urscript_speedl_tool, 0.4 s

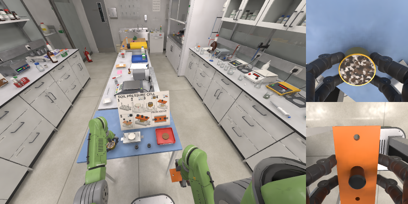R 164 687 146, 0 100 0, 13 0 -99, 53, tips 19 -34 146, 18 35 146, -18 35 146, -18 -34 146. L -302 728 329, 1 100 0, 61 0 79, 37, tips 19 26 146, 18 -26 146, -18 -25 146, -18 25 145. Base. Camera 762, 0 68 73, 100 0 0

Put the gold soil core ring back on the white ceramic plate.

speedl(in_tool([-0.001, -0.001, 0.000, 0.00, 0.00, 0.00]), a=5) # right
rq_move(178) # right
set_thumb([0.000, 0.000, 0.000]) # right
set_index([0.000, 0.000, 0.000]) # right
set_middle([0.000, 0.000, 0.000]) # right
set_ring([0.000, 0.000, 0.000]) # right
speedl(in_tool([-0.129, 0.087, -0.137, 0.00, 0.00, 0.00]), a=5) # left
rq_move(212) # left
set_thumb([0.000, 0.000, 0.000]) # left
set_index([0.000, -0.003, 0.000]) # left
set_middle([0.000, 0.000, 0.000]) # left
set_ring([0.000, 0.003, 0.003]) # left
set_base([0.000, 0.000, 0.000])
